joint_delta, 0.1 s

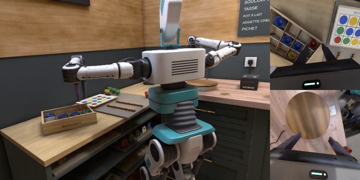R joints 154 79 -132 118 -71 104 -143, 338 -384 213, 0 0 -100, 0 100 0, 128. L joints 88 84 -79 99 -89 99 64, 397 491 122, 0 1 -100, 76 -65 0, 60. Torso joints 328. Base. Camera -813 595 457, 90 -37 -25, -39 -92 -5

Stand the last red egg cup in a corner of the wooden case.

R498500505498501503500500 L570457426548523492592501 T498 B500500500
